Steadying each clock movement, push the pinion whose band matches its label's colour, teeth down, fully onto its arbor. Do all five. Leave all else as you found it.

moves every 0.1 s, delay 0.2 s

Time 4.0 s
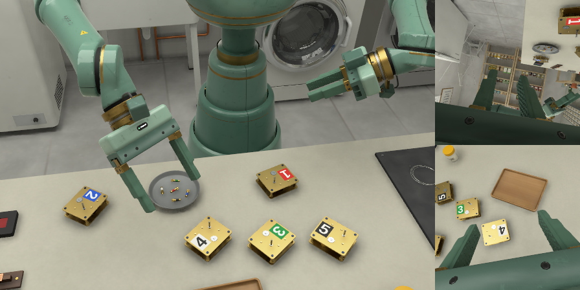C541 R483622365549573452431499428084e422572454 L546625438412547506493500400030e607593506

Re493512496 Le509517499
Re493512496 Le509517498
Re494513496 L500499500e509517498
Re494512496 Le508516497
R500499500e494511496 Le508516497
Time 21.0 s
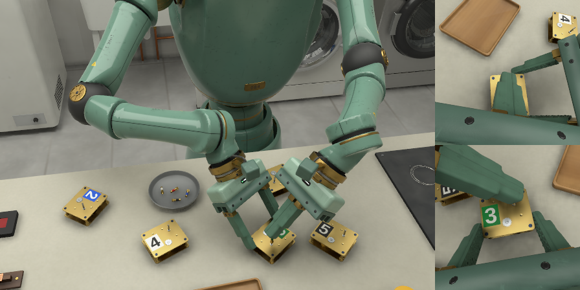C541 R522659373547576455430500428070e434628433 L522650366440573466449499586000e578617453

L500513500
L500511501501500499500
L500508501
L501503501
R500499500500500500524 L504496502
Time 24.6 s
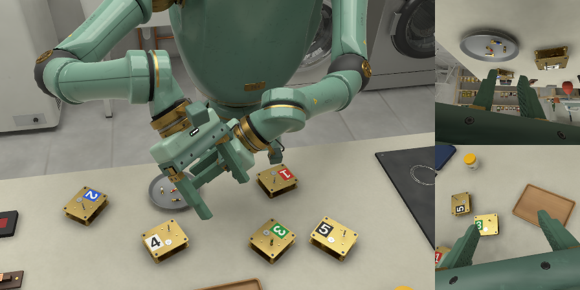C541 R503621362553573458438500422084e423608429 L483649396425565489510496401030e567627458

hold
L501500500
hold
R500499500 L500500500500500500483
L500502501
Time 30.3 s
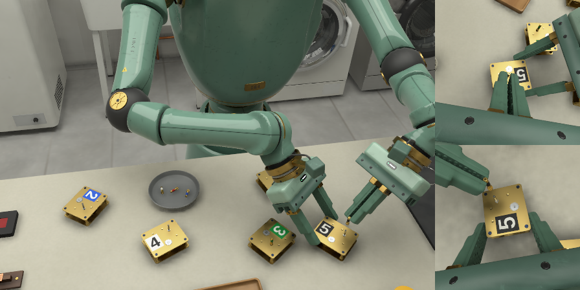C541 R550659375553573458437500422060e455628426 L558647372441573466450500586003e603624460

L500502501500500501500
L501505501
L501506501500500501500
L501505501
L500505501
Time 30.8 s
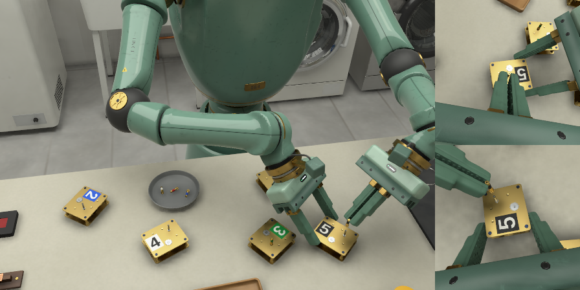C541 R550659375553573457437500422060e455628426 L558649372440572466450499587003e603625460

L500504501
L500502501500500501500
hold
hold
hold
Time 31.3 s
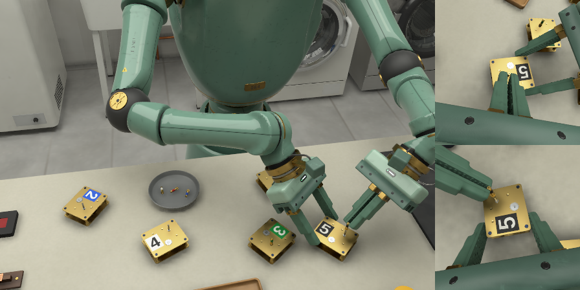C541 R550659375553573457437500422060e455628426 L558651372439572466450499586003e603626461

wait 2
L500500501
hold
L499501500
L499502500
L500502501
L500502501
L500503501501500500500
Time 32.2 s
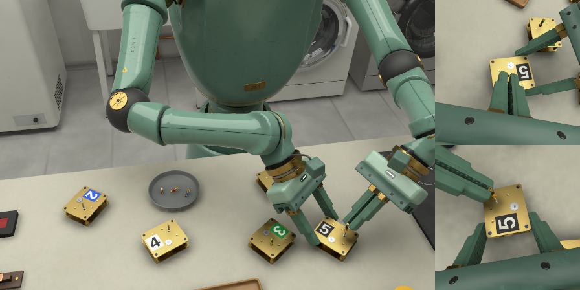C541 R550659375553573457437500422060e455628426 L558652372439572466450499587003e602627461

L500503501
L500503501
hold
hold
L500499500500500500500
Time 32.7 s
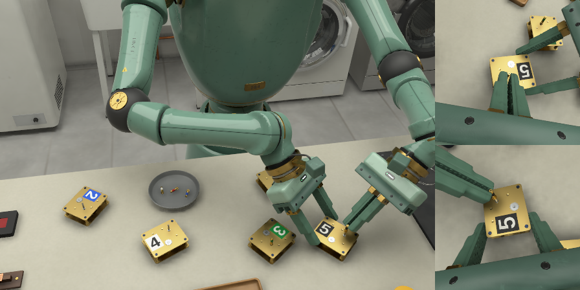C541 R550659375553573457437500422060e455628426 L558653372439572466450498587003e602627461

hold
hold
L500500501
L500500501500500500510
hold
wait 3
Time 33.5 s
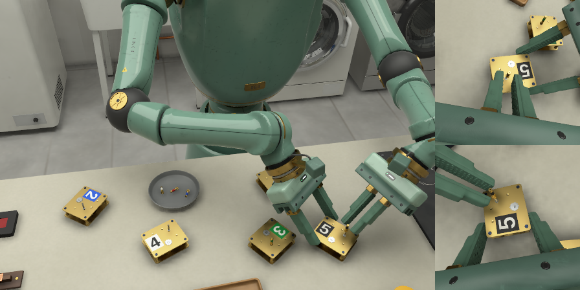C541 R550659375553573458437500422060e455628426 L558653372439572466450498587013e602627461

L498494500
L496488499500500499500
L495487498
L493490497
L495494498
hold
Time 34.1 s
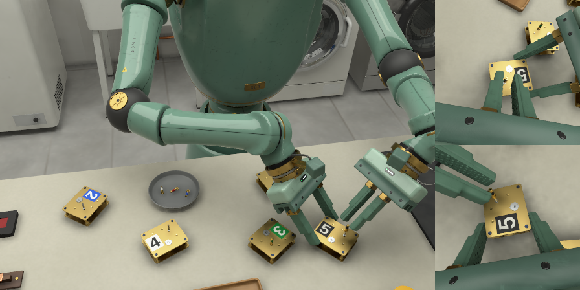C541 R550659375553573458437500422060e455628426 L557649371440572466450498587013e601624459

hold
L499499501500500500487
hold
hold
L500502500
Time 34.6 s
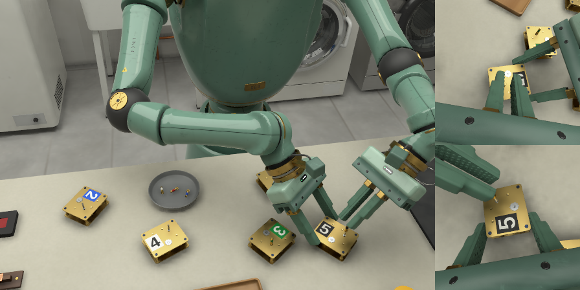C541 R550659375553573457437500422060e455628426 L556648371440572467450498587000e601624459

L500505500
L500507501
L501509501
L501510501
L500509501
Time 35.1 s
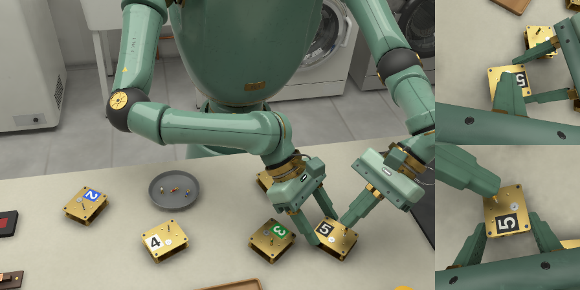C541 R550659375553573457437500422060e455628426 L556650371439572466450498587000e600625459

L500512500
L500514500
hold
hold
L500506501
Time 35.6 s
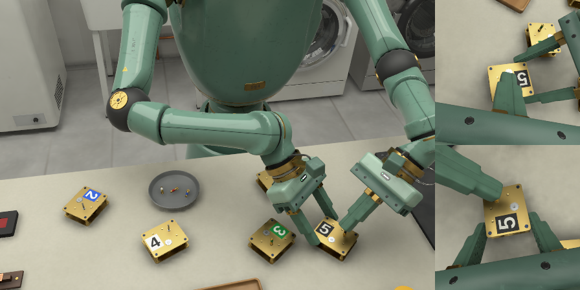C541 R550659375553573457437500422060e455628426 L555651371439571466450499587000e600625460

R500499501500500500524 L501499501
L507492504
L514486508
L511488508
R499500500 L504495503500500500500
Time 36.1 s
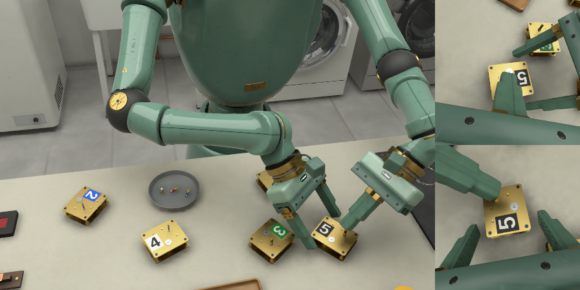C541 R550659375553573457437500422084e455628426 L557649372440572466450498587000e603625460

R499500500
hold
L500499501
hold
R497495501501501500500 L501498501
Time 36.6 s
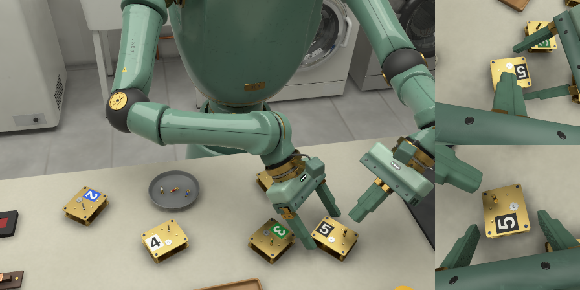C541 R550658375553573457437500422084e455628426 L559647373440572466450498586000e604625461

R492484504502502500500 L502494502
R484476508506505501460 L502489503
R474474512513511502460 L503485503
R465478515518516503460e480471491 L503483504
R459483517520518503485e475472494 L503481507499500500500
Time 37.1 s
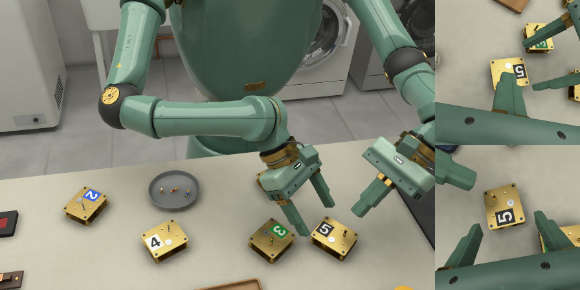C541 R541649379546580462428509432035e450622424 L561642374440572466450498586000e606624461

R454488519519519504500 L501483510
R452492520517518505500 L498490512499500500500
R451496520516518506500 L496497512
R451499519516519506500
R452503519515519507500
